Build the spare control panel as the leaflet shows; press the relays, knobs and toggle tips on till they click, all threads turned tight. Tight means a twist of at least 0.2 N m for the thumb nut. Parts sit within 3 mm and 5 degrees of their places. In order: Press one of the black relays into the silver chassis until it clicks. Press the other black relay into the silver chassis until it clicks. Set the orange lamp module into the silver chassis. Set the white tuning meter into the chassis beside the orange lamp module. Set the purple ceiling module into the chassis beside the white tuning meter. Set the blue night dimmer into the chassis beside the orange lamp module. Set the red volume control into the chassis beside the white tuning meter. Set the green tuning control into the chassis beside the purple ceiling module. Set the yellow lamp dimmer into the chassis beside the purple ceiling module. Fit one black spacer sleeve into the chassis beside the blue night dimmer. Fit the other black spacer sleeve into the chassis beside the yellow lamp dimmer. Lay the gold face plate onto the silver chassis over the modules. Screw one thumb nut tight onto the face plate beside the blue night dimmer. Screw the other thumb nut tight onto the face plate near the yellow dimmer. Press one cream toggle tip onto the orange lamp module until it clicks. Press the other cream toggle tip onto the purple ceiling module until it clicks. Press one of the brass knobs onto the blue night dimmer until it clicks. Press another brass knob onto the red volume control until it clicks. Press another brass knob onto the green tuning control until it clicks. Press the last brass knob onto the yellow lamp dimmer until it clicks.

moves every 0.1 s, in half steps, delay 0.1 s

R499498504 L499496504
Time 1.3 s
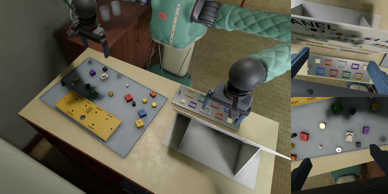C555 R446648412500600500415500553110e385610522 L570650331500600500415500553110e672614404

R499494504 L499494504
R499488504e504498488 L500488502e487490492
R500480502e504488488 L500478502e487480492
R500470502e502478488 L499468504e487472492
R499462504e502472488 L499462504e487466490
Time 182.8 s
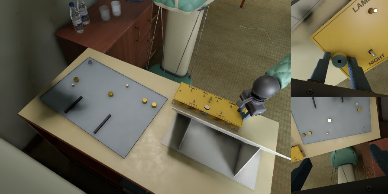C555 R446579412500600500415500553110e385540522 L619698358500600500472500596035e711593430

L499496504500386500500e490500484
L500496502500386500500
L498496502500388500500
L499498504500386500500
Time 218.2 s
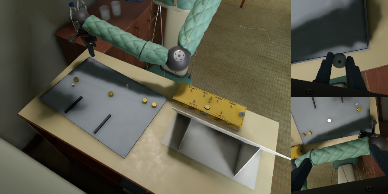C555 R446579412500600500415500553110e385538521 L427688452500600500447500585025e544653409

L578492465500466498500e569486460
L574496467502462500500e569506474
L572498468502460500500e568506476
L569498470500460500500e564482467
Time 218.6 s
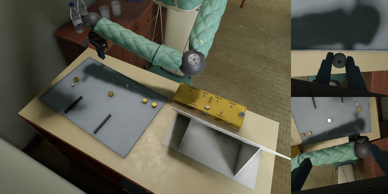C555 R446579412500600500415500553110e385538522 L444687444500600500425500566025e563652399

L567496470500462498500e561482471
L569496470500462498500e565500482
L571498470500460500500e568514490
L569498470500460500500
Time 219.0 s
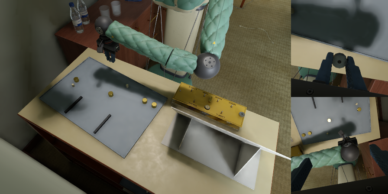C555 R446579412500600500415500553110e385538522 L457687438500600500411500546025e573650395

L567498470500462500500
L569498470500462500500
L567498472500462500500
L567498470500460498500
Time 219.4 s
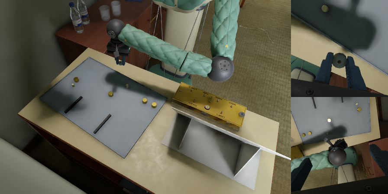C555 R446579412500600500415500553110e385538522 L472687431500600500401500515025e593654394

L567496470500460498500e567502500
L569496470500462500500
L567498472500462500500
L567500472500462500500
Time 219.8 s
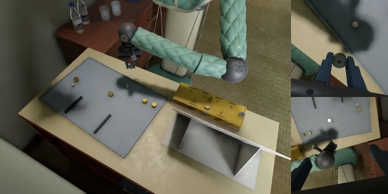C555 R446579412500600500415500553110e385538522 L485687425500600500401500490025e605654394

L567498470498460500500
L567498472500462500500
L567496472500462498500e566494506
L567498470500460498500e568492506
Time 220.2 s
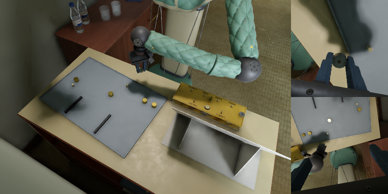C555 R446579412500600500415500553110e385538522 L499687418500600500407500462025e620655395

L567498470500460500500
L567498472500460500500
L567496472500462500500
L567498470500462498500
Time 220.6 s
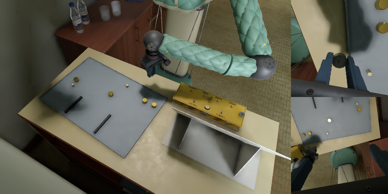C555 R446579412500600500415500553110e385538522 L513687412500600501422500437025e636653398

L569498470498462498500
L574498469498462500500e570478517
L585496462500462500500e584466521
L593498459500466500500e589462526
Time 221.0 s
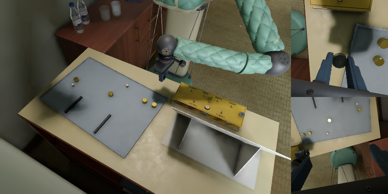C555 R446579412500600500415500553110e385538522 L527687405500600500443500418025e652650402

L585500462500478500500e579462524
L575502469500486500500
L550502479
L528506490
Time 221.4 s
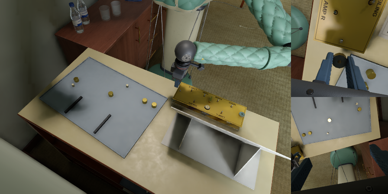C555 R447579412500600500415500553110e385538522 L547688396500600501459500409025e673639408

hold
L502498500
hold
hold
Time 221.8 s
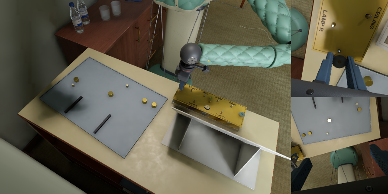C555 R446579412500600500415500553110e385538522 L549689394500600501459501409025e675638409

hold
hold
L497498504
L495498505
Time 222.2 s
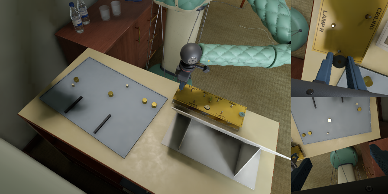C555 R447579412500600500415500553110e385538522 L549689394500600501459500409025e675638409

hold
hold
hold
L499502504500492500500
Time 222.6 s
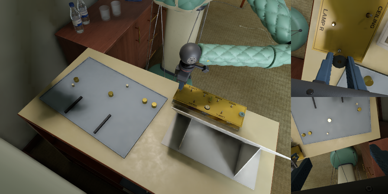C555 R446579412500600500415500553110e385538522 L549689395500600501459500409025e674639408

L501508504500484500500
L501518504500482500500
L500522502498482500500
L498522502498480500500
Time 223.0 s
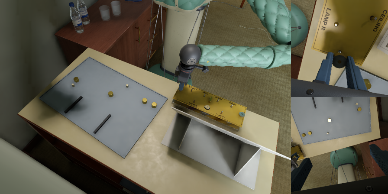C555 R446579412500600500415500553110e385538522 L549691395500600501467501406025e674640409

L500516502500482500500
L499512504
L500506502500496500500
L500504502
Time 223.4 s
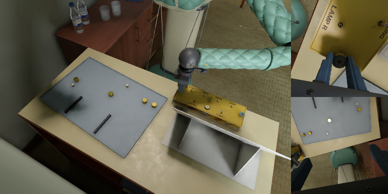C555 R446579412500600500415500553110e385538522 L549696395500600501478501402025e674643411

L500502502
L499502504
L500502502500508500500
L500500502500546500500
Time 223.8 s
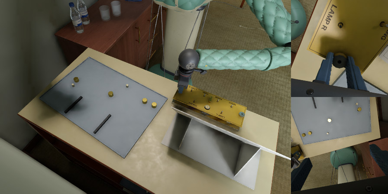C555 R446579412500600500415500553110e385538522 L549697395500600501479500402024e674643411

L500498502500588500500e492482485
L500500502500608500500
L500500502500612500500
L500500502500614500500
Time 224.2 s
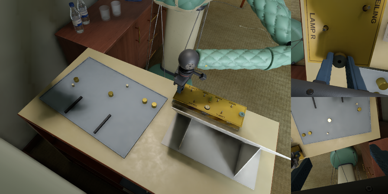C555 R446579412500600500415500553110e385538522 L549697395500600501425500434024e674638408

L500500502500612500500
L500500502500614500500e492482485
L500500502500610500500
L500500502500612500500
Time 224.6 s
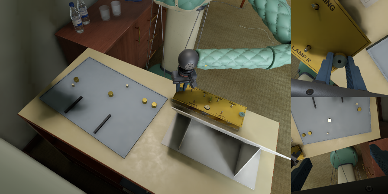C555 R446579412500600500415500553110e385538522 L549698395500600501400500509024e674634406

L500500502500612500500
L500500502500616500500
L500498502500614500500e492482487
L500498502500614500500
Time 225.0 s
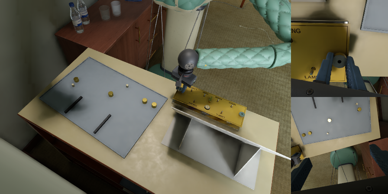C555 R446579412500600500415500553110e385538522 L549698395501600500439500580024e674630404

L500500502500612500500
L500500502500614500500
L500500502500610500500
L500500502500612500500
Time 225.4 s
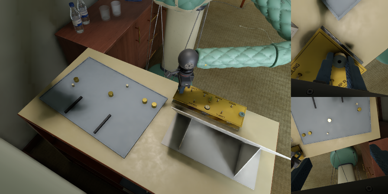C555 R446579412500600500415500553110e385538522 L549698395500600500506500600024e674627403

L500498502500612500500e490486488
L500498502500614500500
L499500504500612500500
L499500504500612500500
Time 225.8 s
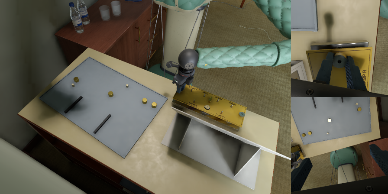C555 R446579412500600500415500553110e385538522 L549698395500600500584500555024e674623401

L500500502500612500500
L500500502500612500500e490486488
L500498502500612500500
L500500502500612500500
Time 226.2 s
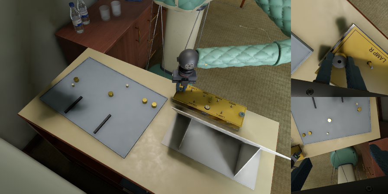C555 R446579412500600500415500553110e385538522 L549698395500600500597500476024e673620400

L500500502500614500500
L500500502500612500500
L500500502500604500500
L500500502500566500500
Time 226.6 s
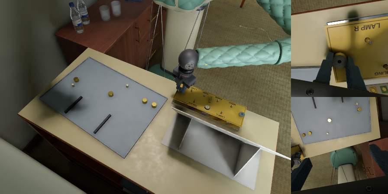C555 R446579412500600500415500553110e385538522 L549698395500600500549500413024e673618399

L500498502500526500500
hold
hold
L500500502500500500511
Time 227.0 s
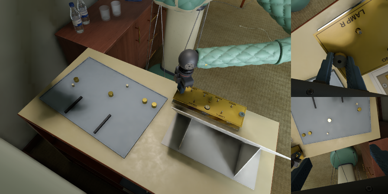C555 R446579412500600500415500553110e385538522 L549698395500600500531501405024e673617399

hold
hold
L499496504
L499496504498492500500
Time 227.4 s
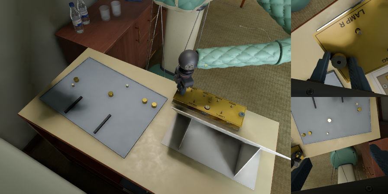C555 R446579412500600500415500553110e385538522 L549698395500600501530501405035e673617399

L499496504498454500500e491502495
L499496504500414500500
L500496502500390500500
L500496502500386500500
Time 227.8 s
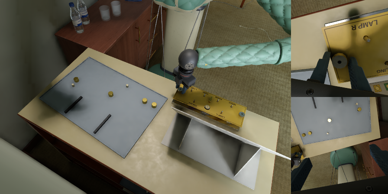C555 R446579412500600500415500553110e385538522 L549698395500600500574500433035e673618400

L499496504500388500500
L497496504500386500500
L499498504500386500500e490518500
L500498502500386498500
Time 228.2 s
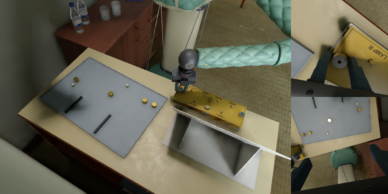C555 R446579412500600500415500553110e385538522 L549698395500600500600500508035e673622401

L500496502500386500500
L500496502500386500500
L500496502500386500500
L500498502500386500500e492516501
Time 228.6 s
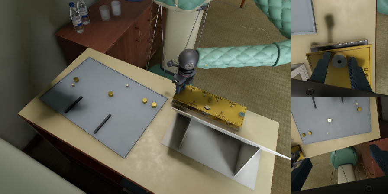C555 R446579412500600500415500553110e385538522 L549698395500600500562500578035e674625402

L499498504500386500500
L500496502500388500500
L500496502500388500500
L500498502500386498500
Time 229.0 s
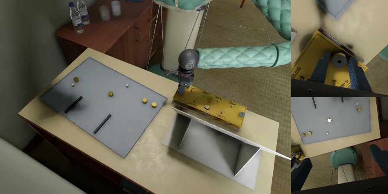C555 R446579412500600500415500553110e385538522 L549698395500600500484500599035e674628404

L499498504500386498500e490518500
L499498504500388500500
L500496502498388500500
L499498504498388500500
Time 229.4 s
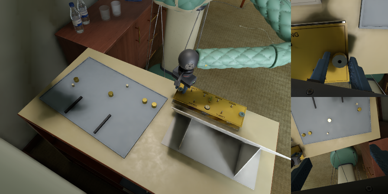C555 R446579412500600500415500553110e385538522 L549698395500600500417500556035e674631405

L499496504500386500500
L500498502500386500500
L500498502500388500500e491524505
L500498502498386500500
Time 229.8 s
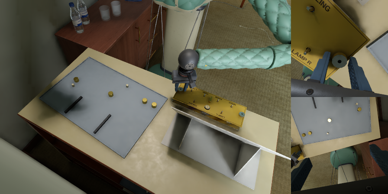C555 R446579412500600500415500553110e385538522 L549698395500600500401500487035e674635407

L500496502498386500500
L500496502500390500500
L499498504500388500500e491528509
L499498504500394500500
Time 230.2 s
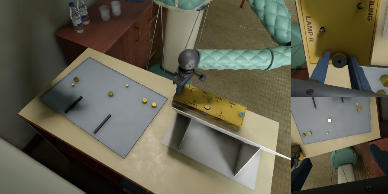C555 R446579412500600500415500553110e385538522 L549698395500600500451500413035e674641409

L499496504498432500500
L500496502498472500500
hold
L500498502500500500465
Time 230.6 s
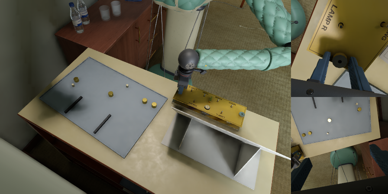C555 R446579412500600500415500553110e385538522 L549698395500600500479500402035e674643411

hold
hold
hold
L500496502500508500500
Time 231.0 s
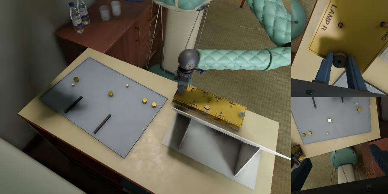C555 R446579412500600500415500553110e385538522 L549698395500600500479500402025e674643411

L500498502500546500500
L500498502500588500500e492482485
L500498502500610500500
L500498502500612500500
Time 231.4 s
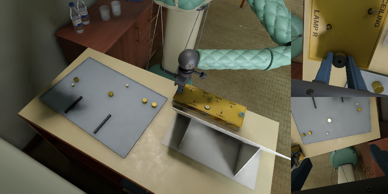C555 R446579412500600500415500553110e385538522 L549698395500600500433500426025e674639409

L500498502500612500500
L500498502500612500500
L499498504500614500500e492480485
L499498504500612500500
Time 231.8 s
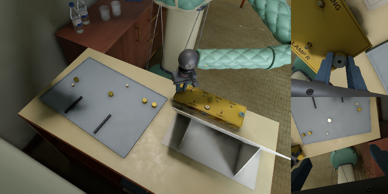C555 R446579412500600500415500553110e385538522 L549698395500600500400500498025e674635406

L500498502500614500500
L500498502500614500500
L500498502500612500500
L500498502500612500500
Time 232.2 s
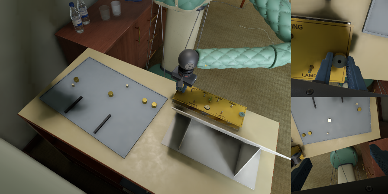C555 R446579412500600500415500553110e385538522 L549698395500600500431500572025e674631405

L500498502500614500500e490484486
L500498502500614500500
L499498504500614500500
L499498504500612500500
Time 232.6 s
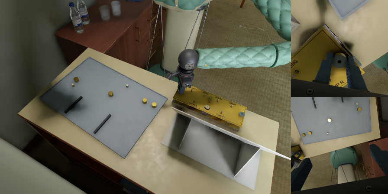C555 R446579412500600500415500553110e385538522 L549698395500600500496500600025e674628403

L499498504500612500500
L500498502500612500500e490486488
L500498502500614500500
L500498502500612500500
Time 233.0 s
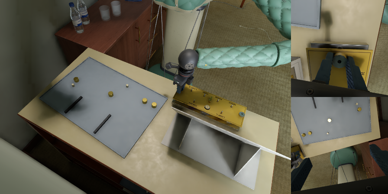C555 R446579412500600500415500553110e385538522 L549698395500600500570500571025e674625402

L500498502500614500500
L500498502500614500500
L500498502500614500500e488486488
L500498502500612500500
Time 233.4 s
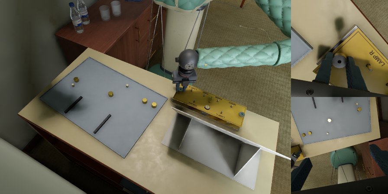C555 R446579412500600500415500553110e385538522 L549698395500600500599500486025e673621400

L500498502500612500500
L500498502498612500500
L500498502498612500500
L500498502500604500500
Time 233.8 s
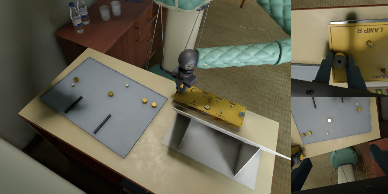C555 R446579412500600500415500553110e385538522 L549698395500600500565500424025e673619399

L500498502500568500500
hold
hold
hold
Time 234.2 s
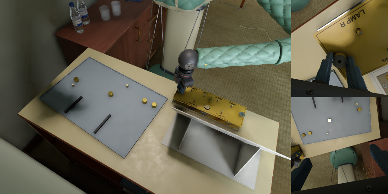C555 R446579412500600500415500553110e385538522 L549698395500600500531500405025e673617399

L500498502500500500510
hold
hold
L499496504
L499496504500476500500e489500494
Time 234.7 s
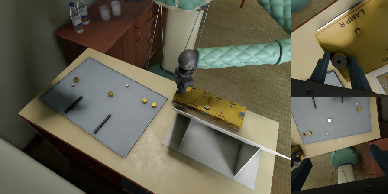C555 R446579412500600500415500553110e385538522 L549698395500600500531500405035e673617399

L499496504498432500500
L500496502498400500500
L499498504500388500500
L500496502500388500500
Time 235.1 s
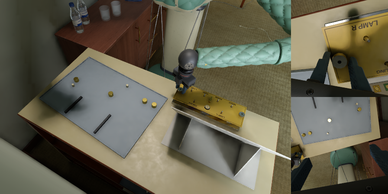C555 R446579412500600500415500553110e385538522 L549698395500600500567500426035e673618399

L500498502500386500500
L499498504500388500500e492514499
L499496504500388500500
L500496502500386500500
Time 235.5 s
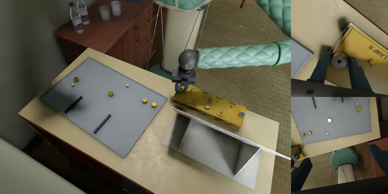C555 R446579412500600500415500553110e385538522 L549698395500600500600500508035e673622401

L500498502500386500500
L500498502500386500500
L499496504500388500500
L500496502500388500500e488516500
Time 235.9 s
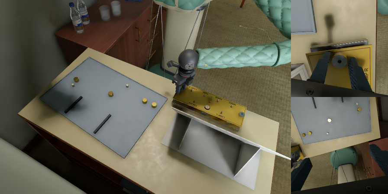C555 R446579412500600500415500553110e385538522 L549698395500600500569500572035e674624402

L500498502500386498500
L498496502500386500500
L499498504500388500500
L499498504498388500500
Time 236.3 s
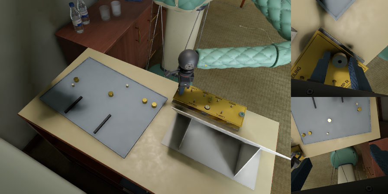C555 R446579412500600500415500553110e385538522 L549698395500600500483500599035e674629404

L500498502500390500500
L500496502500388500500e491518503
L500496502500386500500
L499496504500386500500
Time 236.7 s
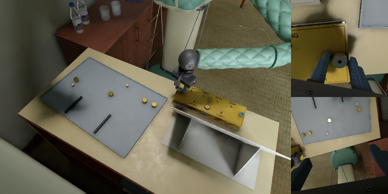C555 R446579412500600500415500553110e385538522 L549698395500600500423500564035e674631405

L499498504500386500500
L500498502500384500500
L500498502500388500500e491522505
L500498502498388500500
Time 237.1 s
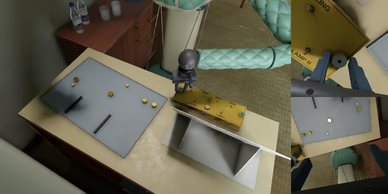C555 R446579412500600500415500553110e385538522 L549698395500600500403500476035e674636407

L500496502498388500500
L499496504500388500500
L499496504500386500500e489528506
L499498504500410500500
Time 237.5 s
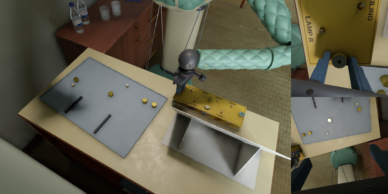C555 R446579412500600500415500553110e385538522 L549698395500600500442500419035e674640409

L500498502500456500500
hold
hold
L500496502498500500465
